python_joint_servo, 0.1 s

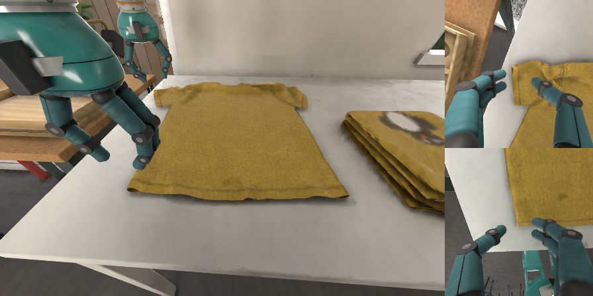R joints 106 10 -84 90 -94 80 12, 334 153 65, 0 0 -100, 0 -100 0, 42, tips 0 -30 146, 12 29 147, -12 29 146. L joints 88 42 -61 54 -109 82 -40, 670 239 67, 16 6 -99, 34 -94 0, 42, tips 0 30 145, 12 -29 146, -12 -29 147. Torso joints 446. Base. Head 3 42. Camera 188 4 213, 74 4 -67, 5 -100 0
right.servo_j([1.850, 0.166, -1.458, 1.562, -1.635, 1.403, 0.217])
right.gripper.move(0.042)
right.move_thumb(0.000, -0.030, 0.146)
right.move_index(0.012, 0.029, 0.147)
right.move_middle(-0.012, 0.029, 0.146)
left.servo_j([1.527, 0.734, -1.068, 0.942, -1.897, 1.423, -0.705])
left.gripper.move(0.042)
left.move_thumb(0.000, 0.030, 0.145)
left.move_index(0.012, -0.029, 0.146)
left.move_middle(-0.012, -0.029, 0.147)
torso.move(0.446)
base.move(0.000, 0.000, 0.000)
head.move(0.054, 0.734)

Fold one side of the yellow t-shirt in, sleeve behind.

right.servo_j([1.831, 0.165, -1.475, 1.548, -1.651, 1.386, 0.204])
left.servo_j([1.518, 0.716, -1.075, 0.927, -1.904, 1.405, -0.702])
left.move_middle(-0.012, -0.028, 0.146)
